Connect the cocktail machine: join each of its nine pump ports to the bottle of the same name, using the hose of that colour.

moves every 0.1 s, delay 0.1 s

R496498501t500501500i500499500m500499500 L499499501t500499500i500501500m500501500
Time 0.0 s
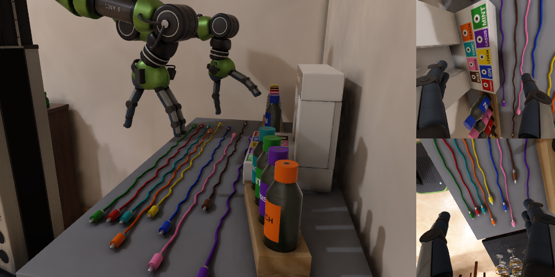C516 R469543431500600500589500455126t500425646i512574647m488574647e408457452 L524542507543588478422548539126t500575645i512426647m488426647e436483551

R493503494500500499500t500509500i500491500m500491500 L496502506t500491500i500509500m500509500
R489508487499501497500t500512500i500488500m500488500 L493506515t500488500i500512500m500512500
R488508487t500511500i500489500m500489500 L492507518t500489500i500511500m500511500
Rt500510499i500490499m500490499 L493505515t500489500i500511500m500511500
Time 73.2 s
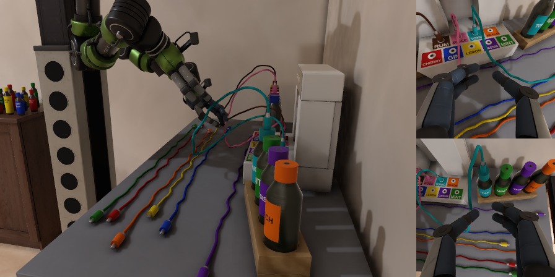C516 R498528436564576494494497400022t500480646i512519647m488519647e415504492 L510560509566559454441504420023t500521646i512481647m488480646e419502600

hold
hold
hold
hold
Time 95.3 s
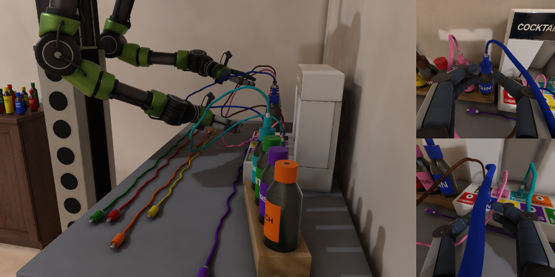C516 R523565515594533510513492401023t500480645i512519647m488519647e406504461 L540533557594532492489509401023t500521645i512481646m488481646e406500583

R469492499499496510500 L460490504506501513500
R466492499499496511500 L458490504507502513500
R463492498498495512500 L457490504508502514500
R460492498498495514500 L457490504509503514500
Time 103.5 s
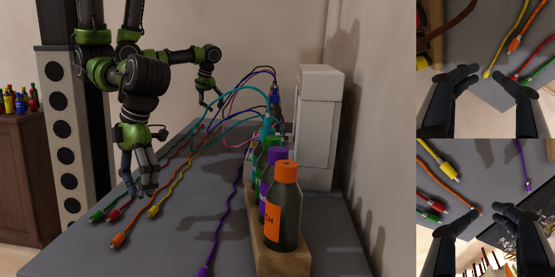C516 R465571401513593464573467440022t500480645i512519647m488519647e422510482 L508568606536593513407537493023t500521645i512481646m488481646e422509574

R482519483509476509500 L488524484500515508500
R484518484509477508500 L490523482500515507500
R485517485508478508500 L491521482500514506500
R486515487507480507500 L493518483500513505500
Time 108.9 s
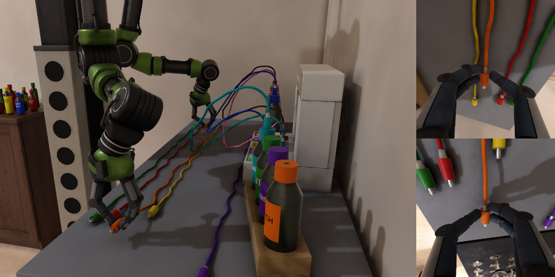C516 R456583395510599488598488483011t500484645i512512646m488513646e428511474 L499582593524597505405522522012t500514645i512487646m488484646e419508579

L500500500
hold
L499500500499501500500
R501497502500500498500 L499499501498506502500
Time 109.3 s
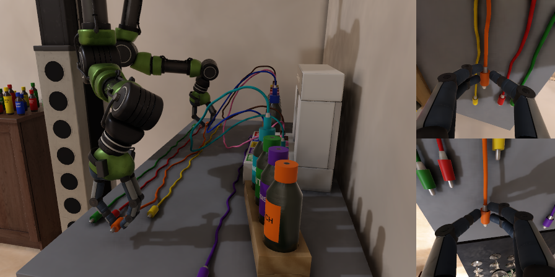C516 R456583395510599488598488483011t500484645i512512646m488513646e427511474 L499582592524597505405523522012t500514645i512487647m488484646e418508579

R503495503500501496500 L498498502496511504500
R505492505500502493500 L498497503493518507500
R507490506499502492500 L498496503492522508500
R508489507499503490500 L498493503490525509500
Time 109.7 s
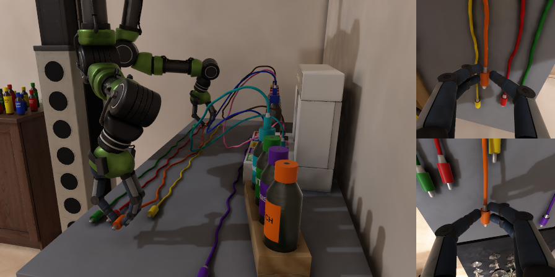C516 R457581396514598487597484482011t500484645i512512646m488513646e427511475 L499582593520598498407520532012t500514645i512487647m488484646e419508578

R509488508499503490500 L497490503490527508500
R509487508499503489500 L497484502488528506500
R510485507499503488500 L497478501487528503500
R511483506499504486500 L498470499485527499500
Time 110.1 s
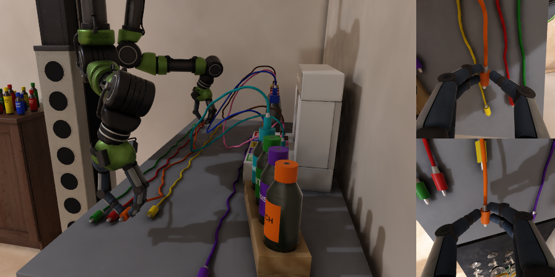C516 R460578398523596486594474480011t500484645i512512646m488513646e425511479 L498578593510598483418518555012t500514645i512487647m488484646e423509577

R512482505498504485500 L500463497484525495500
R513480503498505485500 L504456492482523491500
R513480502498505485500 L508451488482521487500
R514478500498505485500 L513448481481519484500
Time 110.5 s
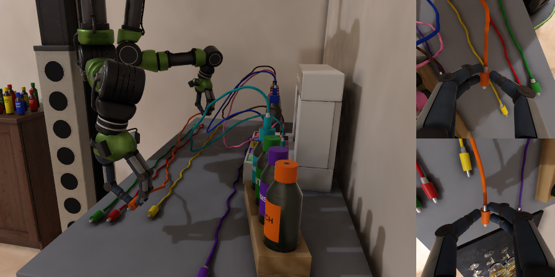C516 R464572400537591483588460476011t500484645i512512646m488513646e424510483 L499567591508593464436533570012t500514645i512487647m488484646e423509575

R515478498498504484500 L517445474480517482500t500494498i500508497
R515477497498504484500 L521443466479515480500
R516477496498504483500 L522442460478513480500t500492497i500509496m500505498
R517476496499505483500 L522442452477511480500t500491497i500510496m500506498
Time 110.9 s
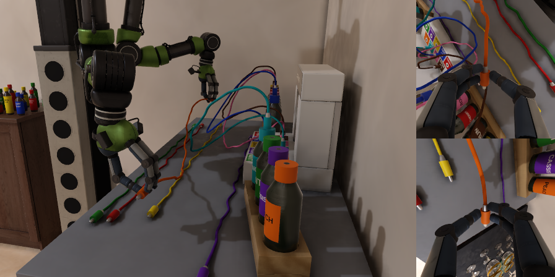C516 R468566399549585479581447473011t500484645i512512646m488513646e423510486 L503553584515583446455554571012t500514645i512487647m488484646e422509574

R518475496500505483500 L520443445476509483500t500490496
R520473496501505482500 L516446437475506486500i500510496m500506498
R521473496502505481500 L512450431473504491500
R522472496503505480500 L508458426472501496500
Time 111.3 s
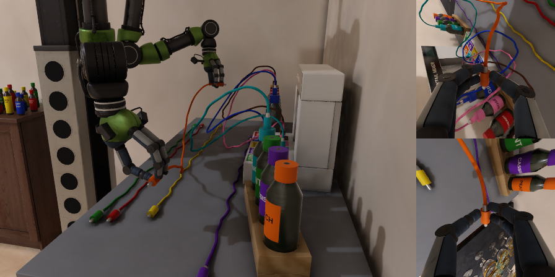C516 R475558398563574476567432469011t500484645i512512646m488513646e423510487 L511533565523562425476579557011t500514644i512487646m488485645e423509575

R523471496504505480500 L504465423470499501500
R523470497505506480500 L500475422470497506500
R523470497507506480500 L496483422470496510500
R522471497508507480500 L493491425470494513500
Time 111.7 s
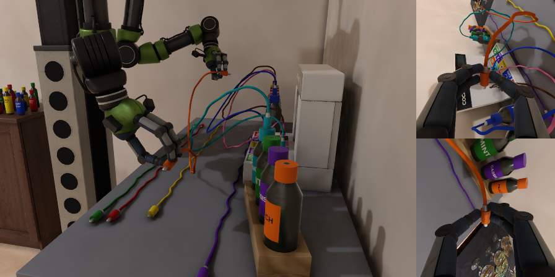C516 R482550397574562474552423464011t500484645i512512646m488513646e424510486 L513523545524540411477591535011t500514644i512487646m488485645e421509578

R522472497509508480500 L492497429471493515500
R521474497510509481500 L491501434471492517500
R520475497511509482500 L492504437472491518500
R520477496512509483500 L495506441473490519500
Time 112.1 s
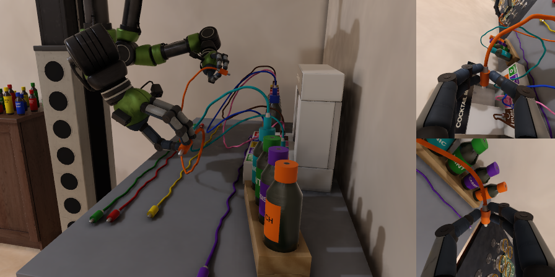C516 R490540395584546472529418452011t500484645i512512646m488513646e425510485 L511519520526512404461592501011t500514644i512487646m488484645e418508584

R521479495513509483500 L498508445474490519500
R522481493514509483500 L505509449475488519500
R523484492514509484500 L512510453476487519500
R525488491515508484500 L521511457477485519500
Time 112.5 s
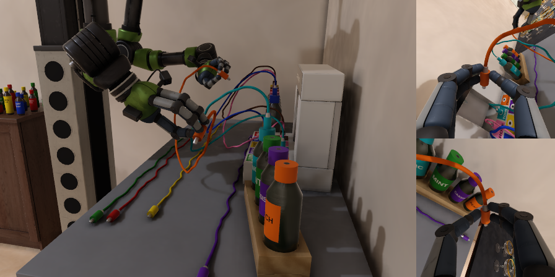C516 R497533394588535469510422439011t500484645i512512646m488513646e426511483 L511520503536491407447580472011t500514644i512488646m488484646e419508589

R526490490516508485500 L529513460478484520500
R528493489516507485500 L536515464480483520500
R529495488517507486500 L542519467481482521500
R531497487518506486500 L545524470483481521500
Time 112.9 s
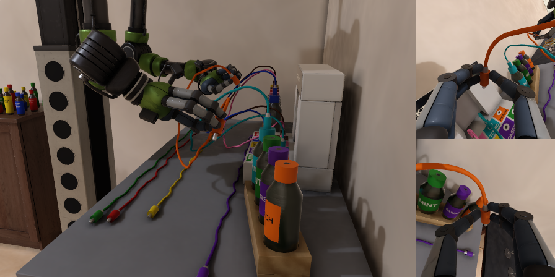C516 R504531391590527467494431428011t500484645i512512646m488513646e427511478 L519523492551480416440562449011t500514644i512488646m488484646e427509591

R532499485519506486500 L547530472485480522500
R534500484519505486500 L547538474487481523500
R535501484520505486500 L545545477489482524500
R535502484520505486500 L542552480492483524500
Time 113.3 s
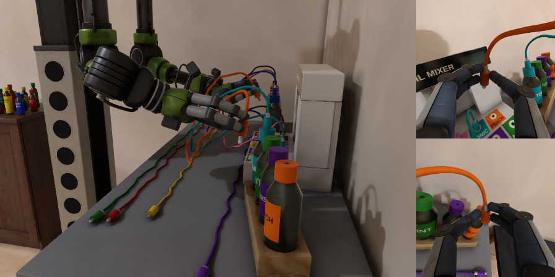C516 R515530386592520466479451416011t500484645i512512646m488513646e429511471 L535532482573481434442534426011t500514644i512488646m488484646e439511585

R534503484521505487500 L537555483494485523500
R531504486520505488500i500494497m500493497 L532556485496487522500
R527505487518504489500t500507498i500494498 L526555488497490520500
R523505490515504491500 L521548491498492517500
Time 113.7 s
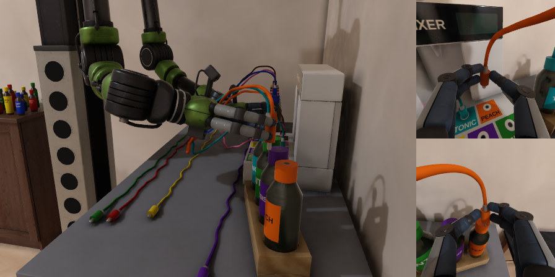C516 R526531380592515465469473409011t500484645i512512646m488513646e433511463 L547549477585495447448516416011t500514644i512488646m488484646e450511575

R519504491513503493500 L516541494498494514500
R514503494510502495500 L512531495499496511500
R510502496507501496500 L508523497499497508500t500494498i500507498m500504499
R506501499504501498500 L505514498
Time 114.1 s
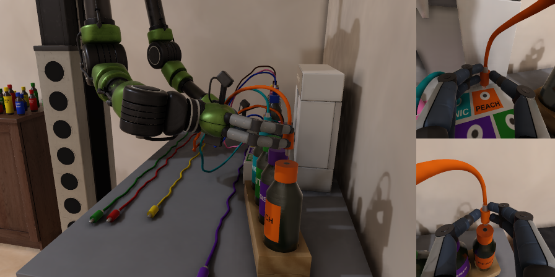C516 R532533378592513464465487407011t500484645i512512646m488513646e436510458 L552561475588506452452507413011t500514644i512488646m488484646e459509566

hold
R500499500
L499500501500500501500
hold
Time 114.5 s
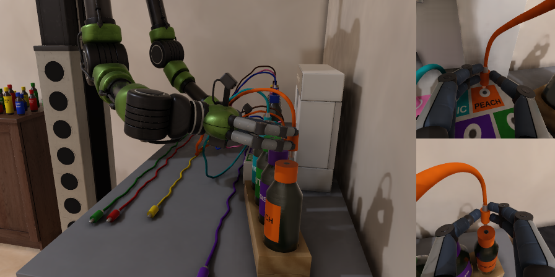C516 R533533377592512463464491407011t500484645i512512646m488513646e436510457 L554565474588509454453505412011t500514645i512487647m488484646e462508564

hold
hold
hold
hold
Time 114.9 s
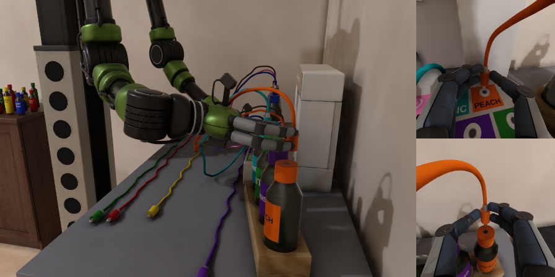C516 R533533377592512463464491407011t500484645i512512646m488513646e436510457 L554565474588510454453505412011t500514645i512487647m488484646e462508564

R499498502
R498497502
hold
R498498502
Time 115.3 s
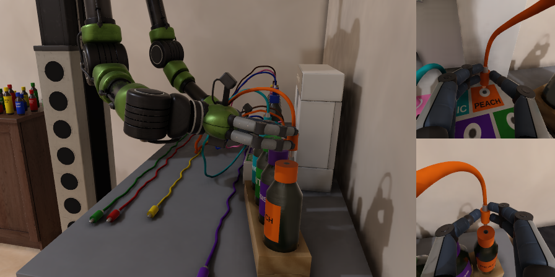C516 R533533377592512463464491407011t500484645i512512646m488513646e436510457 L554565474588510454453505412011t500514645i512487647m488484646e462508564

hold
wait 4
R497502502502500501500t500511496i500492497m500491497 L500503500499500500500t500489496i500510496m500507498
R496505502503500502500t500513494i500491496m500490496 L500507499t500488495i500511496m500509497
R495508502i500490496m500489496 L500510499t500487495
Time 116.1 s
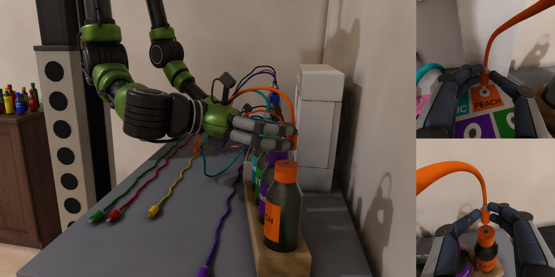C516 R533533377592513463464492407011t500484645i512512646m488513646e436510457 L554565474588510454453505412011t500514645i512487647m488484646e462508564

R497510501t500513495 L500511500499500500500i500512496
R498511501501500501500t500513495 L499512501i500512495
R499512501 L499512501m500509497
R499512501 L499513501
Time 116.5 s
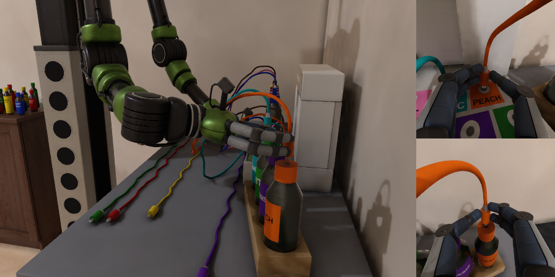C516 R532536377592515464464493407010t500485645i512512646m488513646e436510457 L554568474588510454453504412010t500513644i512487647m488484646e465506561

R499512501 L499513501t500487494i500513495m500510496
R500509501t500515493i500488495m500488495 L499509501t500485493i500515494m500512496
R500504501t500517492i500487494m500486494 L500504501t500483492i500516493m500513495
Rt500519492i500485494m500485494 Lt500482492i500517493m500514495
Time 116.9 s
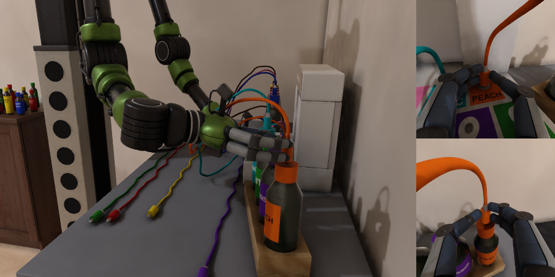C516 R532539377592515464464493407010t500485645i512512646m488513646e437509456 L554570473588509454453504412010t500513644i512487647m488484646e469504557

Rt500518492
hold
L499503502
hold
hold
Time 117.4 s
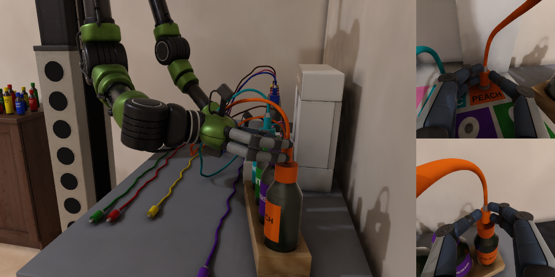C516 R532539377592515464464493407010t500486644i512512646m488513646e437510456 L554570473588509454453504412010t500513644i512487647m488484646e468505557

hold
R500502501
Re500504501 Le497506504
Re499508502 Le493512508
Re499512503 Le489517511
R500503501e499513502 Le490517510
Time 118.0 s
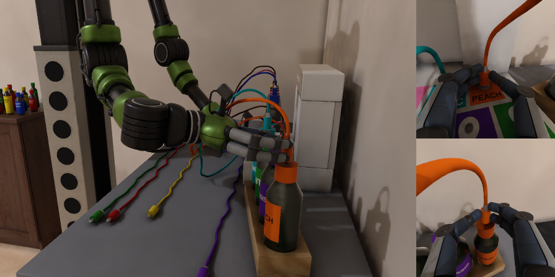C516 R532539377592515464464493407010t500486644i512512646m488513646e436510456 L554570473588509454453504412010t500512644i512487647m488484646e467506558

Re499509502
hold
hold
hold
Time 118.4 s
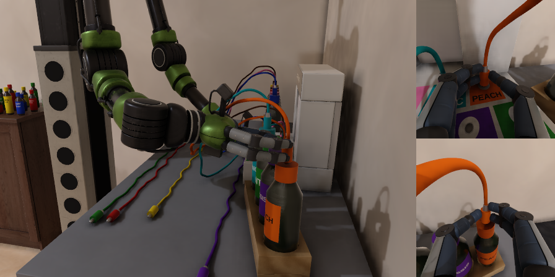C516 R532539377592515464464493407010t500486644i512512646m488513646e436514457 L554570473588509454453504412010t500513644i512487647m488484646e465510561

hold
R500513501t500522489i500482492m500482492 L499514501t500479489i500520491m500517493
R500522501t500530482i500475487m500474487 L499522502t500471482i500527486m500524489
R501524501t500531481i500474486m500473486 L499524502t500470481i500528485m500525488
Rt500531481 L499523503t500470481i500529485m500526488
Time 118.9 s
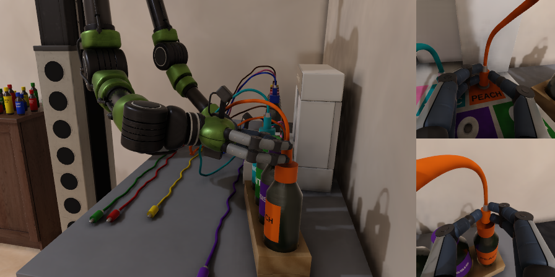C516 R532540377592514464464493407009t500487644i512512646m488513646e436513456 L554572473588508453453504412009t500511643i512487647m488484646e466509559

R501519501
R501518501 L500518502
R501511501 L500512502
R501504500 L500505502
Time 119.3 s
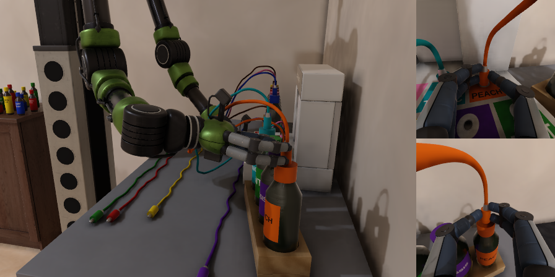C516 R532540377592512463464492407008t500487643i512512646m488513646e437513455 L554572473588506453453504412009t500511643i512487647m488484646e470508556

R501500500 L500501502
R501498500 L500498502
R501497501 L500497502
hold
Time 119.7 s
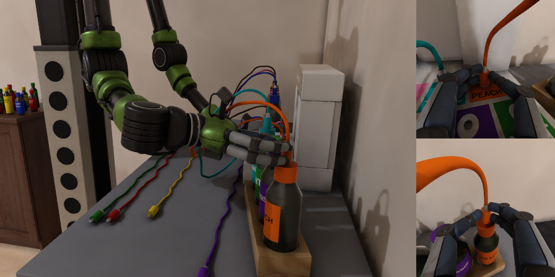C516 R532540377592515464464493407008t500487643i512512646m488513646e436514457 L554572473588509454453504412009t500511643i512487647m488484646e466510560

hold
R499498501
Rt500526486i500477489m500477489
Rt500522489i500481491m500480491
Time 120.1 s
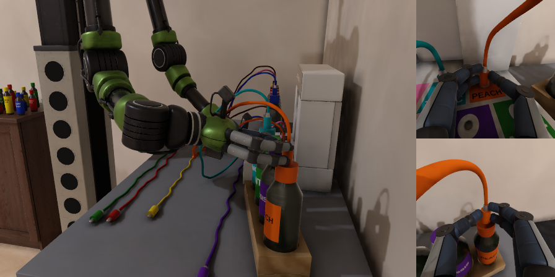C516 R532540377592516464464493407008t500487643i512512646m488513646e436514457 L554572473588510454453504412008t500511643i512487647m488484646e464511561

hold
Rt500524488i500480491m500479491
Rt500522489i500481491m500481491 L499498502t500473483i500526486m500524488
Rt500512495i500490496m500489495 L498498502t500485492i500515493m500515494
R498499502t500499500i500502499m500501499 L496498503t500501500i500500498m500502499
R496498503t500494502i500507501m500505500 L492496505500501500500t500508502i500494500m500497501
R492497504t500493502i500507500m500506500 L486495507500501501500t500508502i500493500m500496500
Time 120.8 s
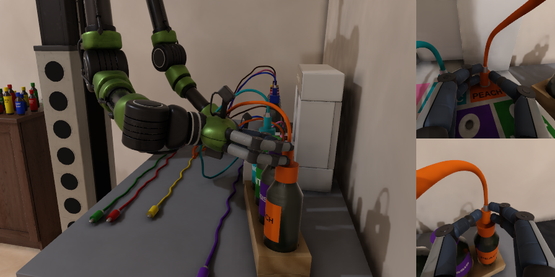C516 R532540377592516464464493407012t500485644i512514646m488515646e436514457 L554572474588510454453504412011t500514644i512486646m488484646e464511561

R488496506500500501500t500493502i500506501 L481494510501501502500t500508502i500494500
R483495507501501502500t500497500i500503500m500502500 L477493512502502503500t500503501i500497500m500498500
R478493509502502504500i500501500 L476492514503502504500
R474491511503502506500t500501500i500499500 L475491515503503505500t500499500
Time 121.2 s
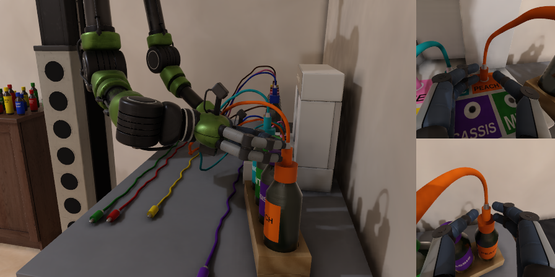C516 R529539378592516464464493407024t500479646i512520647m488520646e435514459 L549570476587512453452504412023t500521646i512481646m488481646e458513567

R470490513503503509500i500499500 L475491515503503506500
R468489514504503511500 L476491514503503507500
R466489514505505513500 L477492514504503507500
R466488515506505514500 L477492514504503507500
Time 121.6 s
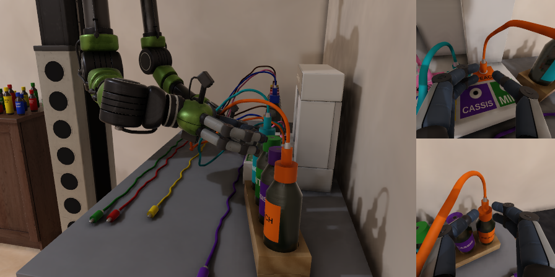C516 R521536381589525462462493408023t500479646i512519647m488519646e431515466 L542568480585519451449503414023t500520646i512480646m488481646e449515575

R465488515507505515500 L477493514505503507500
R464488515508505516500 L476492514505503507500
R463489515508505516500 L475492515505504508500
R463489515508505516500 L473492515505504508500
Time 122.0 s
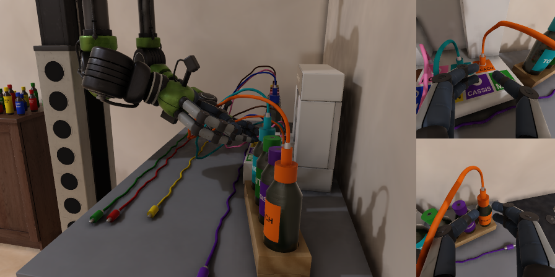C516 R509533386581543460458494409022t500480646i512519647m488519646e428515473 L534565484581529449446504416023t500520646i512480646m488481646e442515582

R463490516508505516500 L471491517506505509500
R463490515508506515500 L468491519507505510500
R463491515509506515500 L464491521508505511500
R465491514509505515500 L462491522509505512500
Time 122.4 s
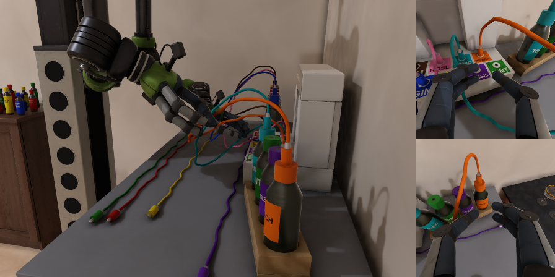C516 R498530391570559460454494411022t500480646i512519647m488519646e427515478 L525563489575539447441504419023t500520646i512480646m488481646e435514589

R467492513508505514500 L462491522509505512500
R472493512507504512500 L465492520508505511500
R477495510506503509500 L470493517507504509500
R484496507504502507500 L477495513505504507500
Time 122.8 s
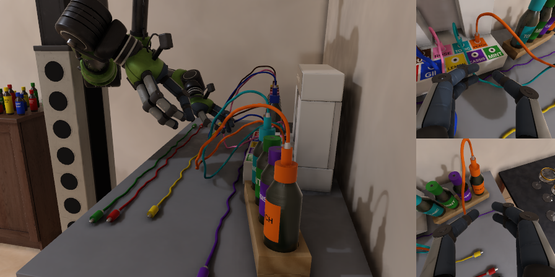C516 R488528394559571462450494413022t500480646i512519647m488519646e427515480 L513561495567553447436503423023t500520646i512480646m488481646e428512596

hold
hold
R498499501
hold
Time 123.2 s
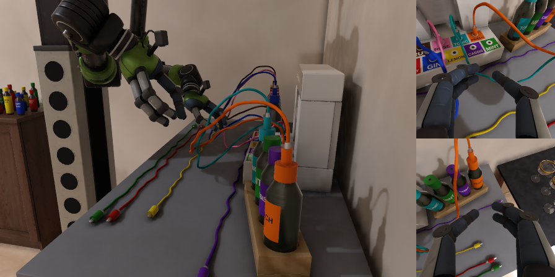C516 R485528396555575463450494414022t500480646i512519647m488519646e427515480 L509560498563558448434503425023t500520646i512480646m488481646e425511599

hold
hold
hold
hold
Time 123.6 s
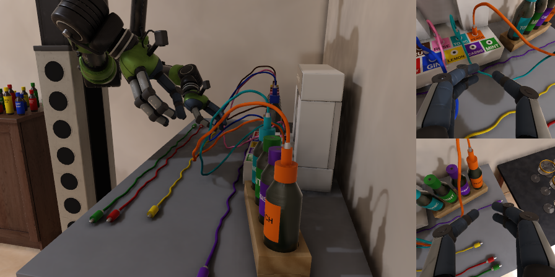C516 R485528396555575463450494414022t500480646i512519647m488519646e427515480 L509560498562558447434503425023t500520646i512480646m488481646e425511599

hold
hold
hold
hold
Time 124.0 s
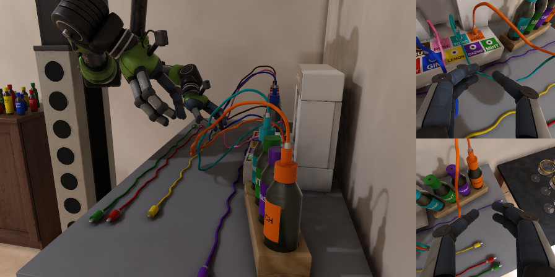C516 R485528396555575463450494414022t500480646i512519647m488519646e427515480 L509560498562558447434503425023t500520646i512480646m488481646e425511599

R499497501 L499497501
R499491501e500491500 L499491501e500491501
R499483500e500483500 L499483501e500483501
R499477500e500476500 L499477501e501476500
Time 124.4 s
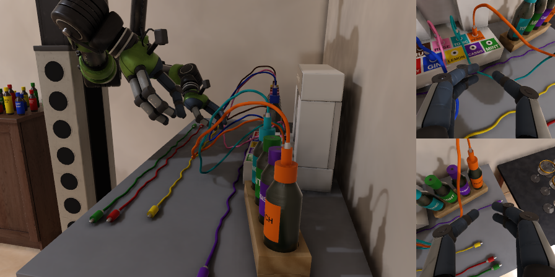C516 R484527396555575463450494414022t500480646i512519647m488519646e427514480 L509559498562558447434503425023t500520646i512480646m488481646e425511599

R499478500e500477500 L499478500e501477500
R499484501e500484500 L499484500e501484500
hold
R500497501
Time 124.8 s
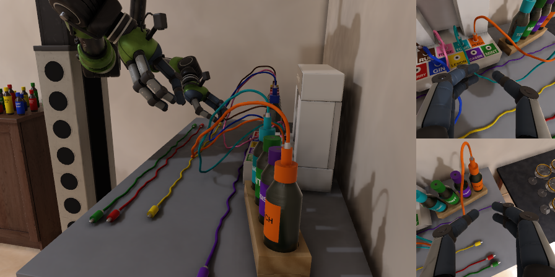C516 R484520396555575463450494414022t500480646i512519647m488519646e427508480 L509553498562558447434503425023t500520646i512480646m488481646e425504599

L500499501
hold
hold
hold
R499504498499498502500 L501491513504501499500
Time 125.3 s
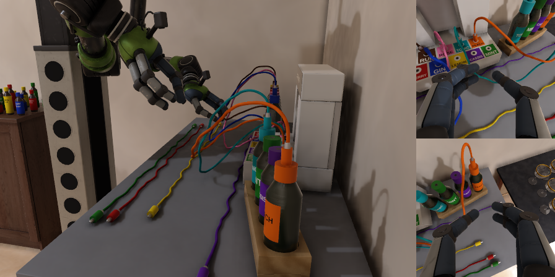C516 R485520396555575463450494414022t500480646i512519647m488519646e427507480 L509552498562558447434503425023t500520646i512480646m488481646e425504599

R499510496497496503500 L502483525508502497500
R500517493495493505500 L503473540512504495500
R500521491493491507500 L504468550516504495500
R500523489492489508500 L505463558518505494500
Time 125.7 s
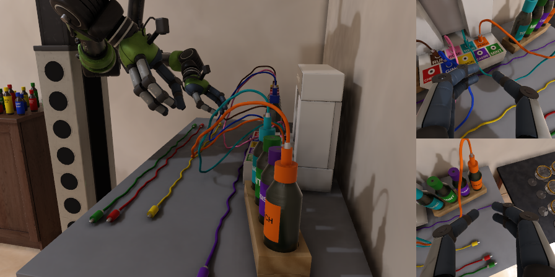C516 R485524394554576463454490412022t500480646i512519647m488519646e427507479 L509548505563560450432510427023t500520646i512480646m488481646e421503600

R500525488492488508500 L506461562521504494500
R500526488492488508500 L506461566522504494500
R500527488492488509500 L507462568524503494500
R499526488492488509500 L508464570525502494500i500501500
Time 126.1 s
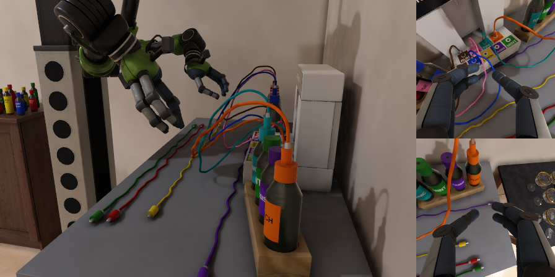C516 R485531391552577463466479408022t500480646i512519647m488519646e428507476 L511536524564565460430529435023t500520646i512480646m488481646e413501599

R499525488493488509500 L509467571525501495500
R499525488493487509500 L511473572526500495500
R499524487493487509500 L514478573526499496500
R499523487493487509500 L517485574526499497500
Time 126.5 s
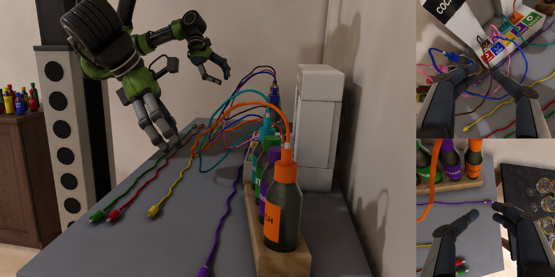C516 R485539387549579464481469407022t500480646i512519647m488519646e429507472 L514527545568570476431549446022t500520646i512481646m488481646e408500592

R500523488494487509500 L519491574526499498500
R500522488494487508500 L520498575526499500500
R500521488495486508500 L521504575525499501500
R500521488495486508500 L519509575524499503500
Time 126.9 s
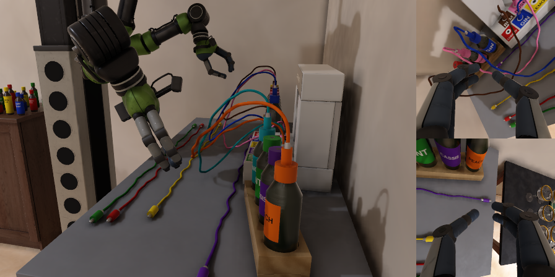C516 R485546383547581465495463407022t500480646i512519647m488519646e430507467 L519524565569572493432561459022t500520646i512481646m488481646e411502584

R500520489495486509500 L517514575522500504500
R501519490496486509500 L513518575520501506500
R501518489496486509500 L509521575518502507500
R502518489497486509500 L504526573516504509500
